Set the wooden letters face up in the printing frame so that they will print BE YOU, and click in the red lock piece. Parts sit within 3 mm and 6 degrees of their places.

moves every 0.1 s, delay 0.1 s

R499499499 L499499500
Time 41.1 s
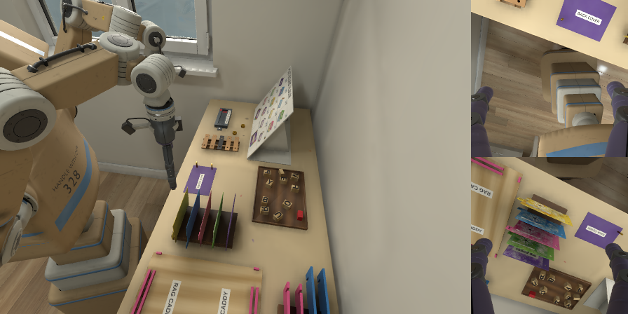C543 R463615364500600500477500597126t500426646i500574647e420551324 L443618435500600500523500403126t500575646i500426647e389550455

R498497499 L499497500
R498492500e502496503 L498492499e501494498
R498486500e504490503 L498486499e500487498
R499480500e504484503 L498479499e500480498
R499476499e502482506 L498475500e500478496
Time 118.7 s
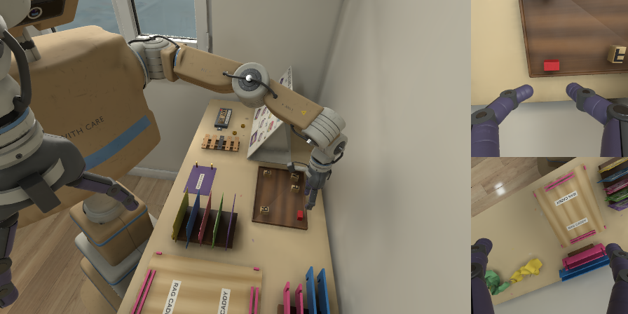C543 R456572286500600500561500579126t500426646i500574647e401511297 L564657371500600499517501599037t500527646i500474647e513573393

R497516500e502518501 L496515501e499519497
R498523501e503524499 L496522502e500525498
R498525500e502524495 L497523502500500500500e499525498
R497524500e502523496 L497522501e500524498
R497518500e503522503 L496516501e500521498
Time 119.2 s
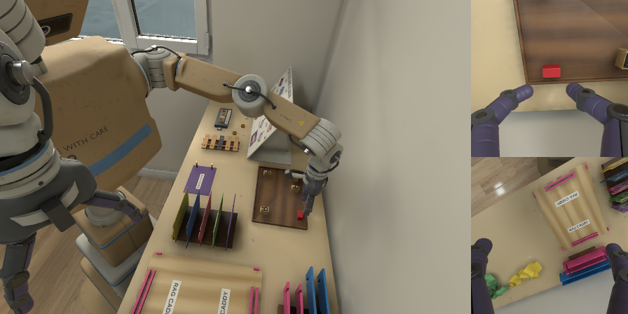C543 R456581286499600500561500579126t500426646i500574647e401519295 L564666371500600499517500599037t500527646i500474647e513582393

R497509501e504515507 L497506501e500512499
hold
hold
hold
hold
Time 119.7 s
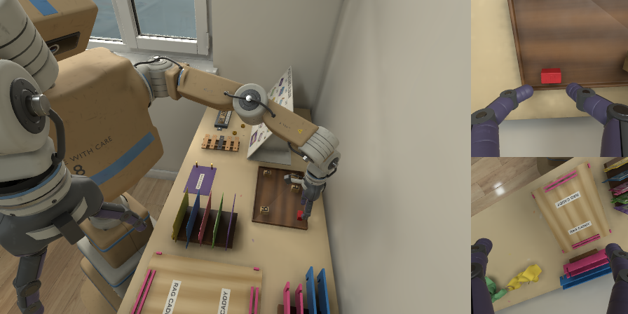C543 R455586286500600500561500579126t500426646i500574647e400525296 L564671371500600499517501599037t500527646i500474647e514587393

R498500500 L494507503
L493515504501500500500
L494518504
L496514502
L496508501
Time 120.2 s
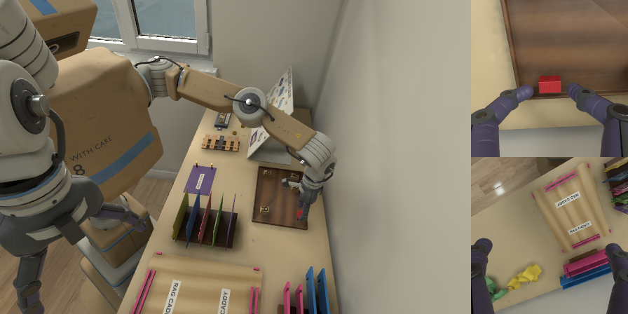C543 R456586286500600500561500579126t500426646i500574647e401525296 L563676371500600500517500599037t500527646i500474647e513590393

L497502501
hold
hold
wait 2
L496498502
L495497503
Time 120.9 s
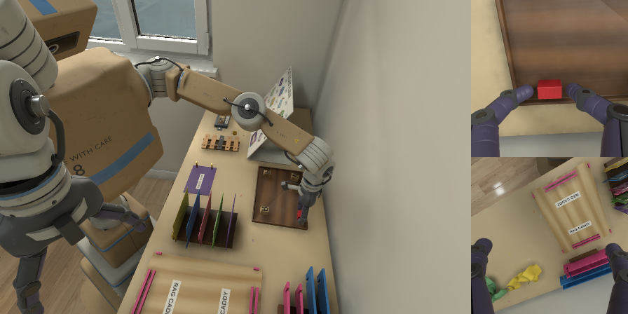C543 R456586286500600500561500579126t500426646i500574647e400525296 L563679371500600500517500599037t500527646i500474647e513592393

hold
hold
hold
Lt500495500i500505500
hold
Lt500495500i500505500
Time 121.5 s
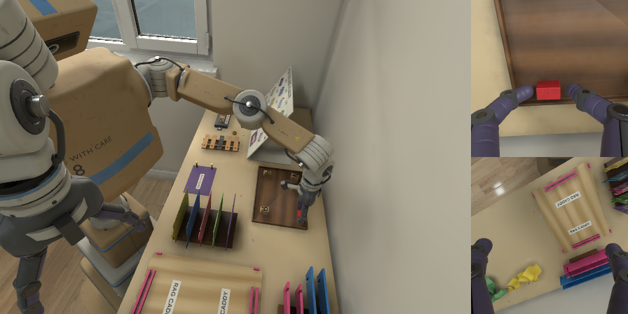C543 R456586286500600500561500579126t500426646i500574647e400525296 L562679372500600500517500599035t500526646i500474647e513592394

Lt500495500i500505500
Lt500495500i500505500
Lt500498499i500503499
Lt500494497i500511496
Lt500489496i500518493
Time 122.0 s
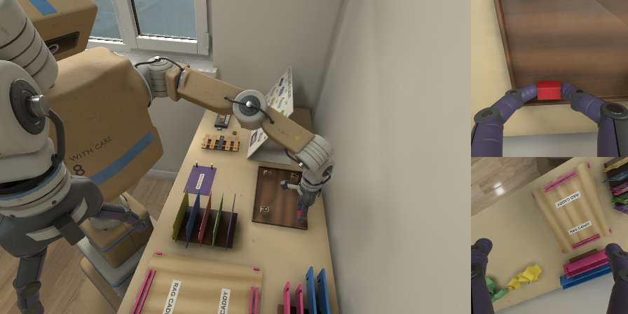C543 R456586286500600500561500579126t500426646i500574647e400525296 L562678372500600500517500599025t500521646i500479647e513591394

L496496501t500487495i500519492
L496484501i500519493
L493472504
L483473512500502500500
L473480520500505500500
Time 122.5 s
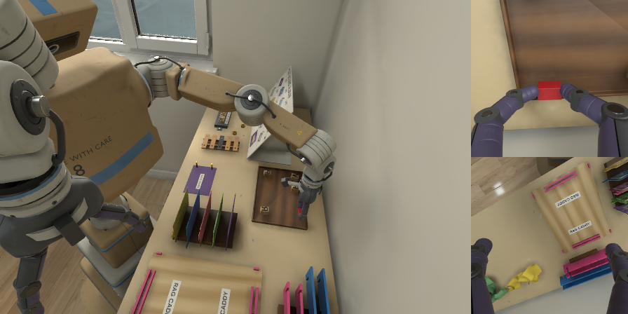C543 R456586286500600500561500579126t500426646i500574647e400525296 L562675372500600500517500599022t500520645i500481646e515587397

L466486527500507500500
L459491534500509500500e508491562
L452495540500511500500e500486559
L449499545500513501500e495486555
L448500549501515502500
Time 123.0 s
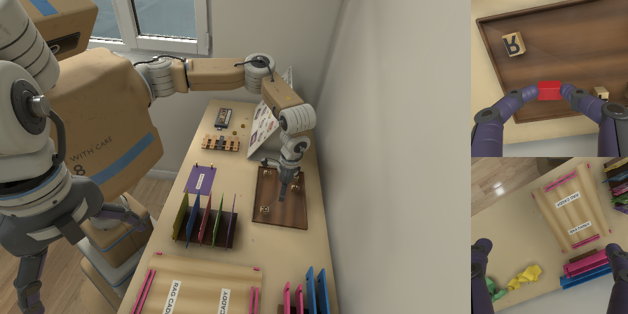C543 R456586286499600500561500579126t500426646i500574647e401525296 L545667386502600500530499595022t500520645i500481646e519579430

L451500552501516502500
L456499555501517502500
L460500559501518502500
L467500555501517502500
L479500538501511502500
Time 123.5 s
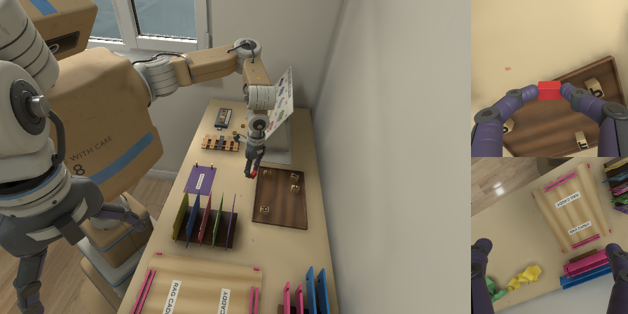C543 R456586286499600500561500579126t500426646i500574647e401525296 L521667412502600500555499583022t500520645i500481646e510580460

L489499521501506501500
L494499511501504501500
L495499510501504501500
L495499512501503501500
L495499512500503500500
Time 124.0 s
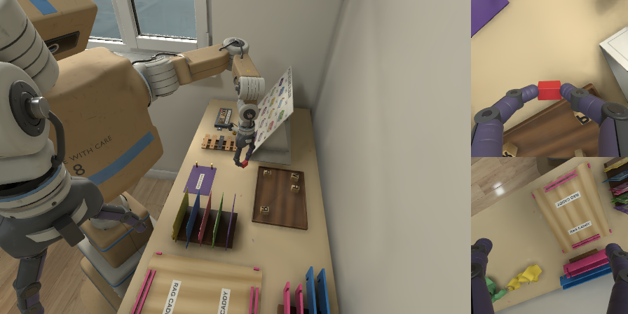C543 R456586286499600500561500579126t500426646i500574647e401525296 L515668423500600500566500575022t500520645i500481646e502583471

L494499511500503500500
L494499509500504500500
L495499511500504500500
L496498512500503500500
L496497512500503500500e491501510
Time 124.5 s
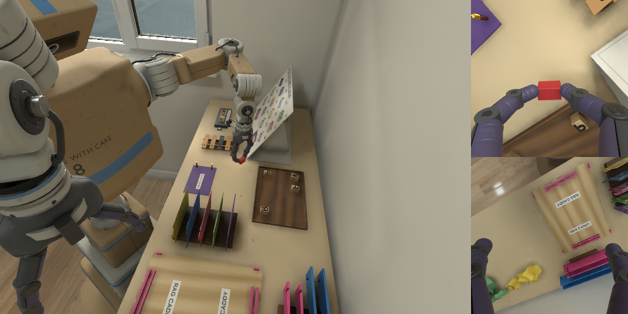C543 R456586286500600500561500579126t500426646i500574647e401525296 L512668429500600500571500571022t500520645i500481646e497585476

Re502499499 L494498525500507500500e480491517
Re502500501 L490499546500514500500e462480529
L489499568501519499500e447466535
L492496578501522498500e443458530
L494496574501522499500
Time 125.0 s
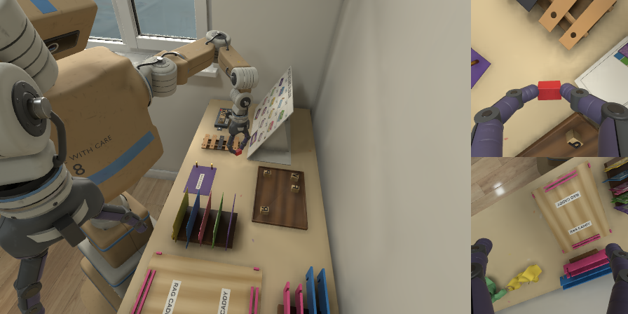C543 R456586286499600500561500579126t500426646i500574647e401525296 L509668445499600499581501559022t500520645i500481646e482579487

L495498567500520500500
L495498567500520500500
L493499568500519499500
L492499567501518499500
L490498568501518499500
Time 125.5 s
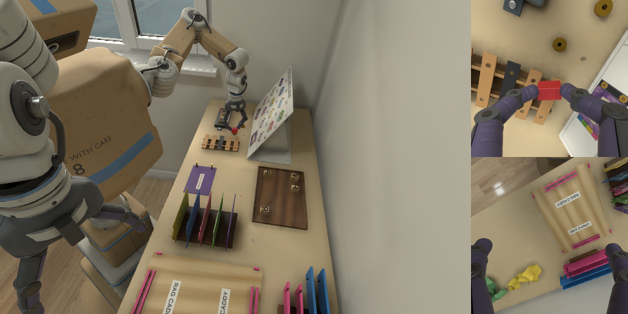C543 R456586286500600500561500579126t500426646i500574647e401525296 L505668482500600499596500527022t500520645i500481646e461567493

L489498566501517500500
L488498562500515500500e500500500
L488499558501513500500e503506501
L488499554501511499500e507506500
L487499550501509499500e511509500
